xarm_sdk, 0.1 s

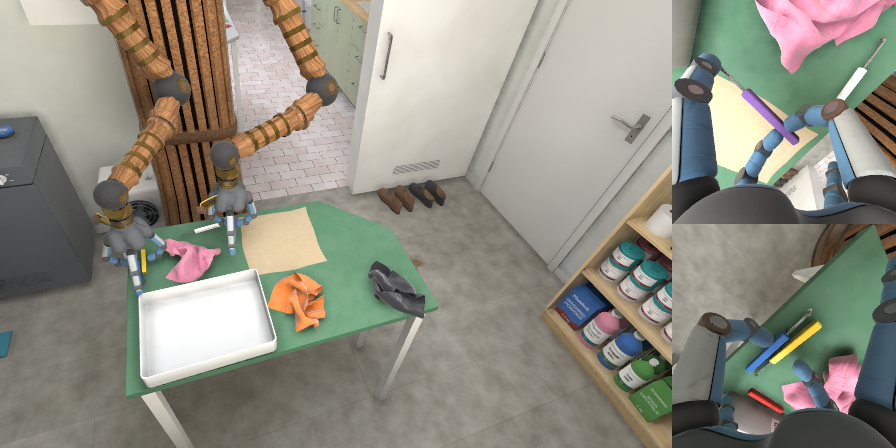R 470 -225 861, 0 0 -100, -3 100 0, 46, tips 0 -33 163, 146 0 158, 0 33 163, -146 0 157. L 445 82 924, 1 0 -100, -21 -98 0, 9, tips 0 14 162, 116 0 177, 1 -14 162, -129 0 171. Base. Camera 1378 15 1860, -64 30 -70, 34 94 9
right.set_servo_cartesian([470.3, -225.0, 860.6, 180.0, -0.1, -178.3])
right.set_gripper_position(201)
right.move_thumb(0.0, -33.0, 162.8)
right.move_index(145.7, 0.0, 157.7)
right.move_middle(-0.5, 32.8, 162.6)
right.move_ring(-145.7, 0.0, 157.3)
left.set_servo_cartesian([444.6, 82.1, 923.8, -179.9, -0.3, -12.3])
left.set_gripper_position(38)
left.move_thumb(0.0, 13.9, 162.5)
left.move_index(115.7, 0.4, 177.0)
left.move_middle(0.6, -14.3, 161.7)
left.move_ring(-129.4, 0.1, 170.8)
base.move(0.0, 0.0, 0.0)

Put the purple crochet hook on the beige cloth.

right.set_servo_cartesian([470.1, -225.8, 859.1, 180.0, -0.1, -178.2])
right.move_thumb(0.0, -33.1, 162.8)
right.move_index(145.3, 0.0, 157.9)
right.move_middle(-0.5, 32.9, 162.5)
right.move_ring(-146.1, 0.0, 158.1)
left.set_servo_cartesian([442.2, 101.1, 924.1, -180.0, -0.3, -20.8])
left.set_gripper_position(0)
left.move_thumb(0.0, 10.7, 160.0)
left.move_index(115.9, 0.3, 176.6)
left.move_middle(1.4, -8.3, 157.4)
left.move_ring(-129.4, 0.0, 170.6)
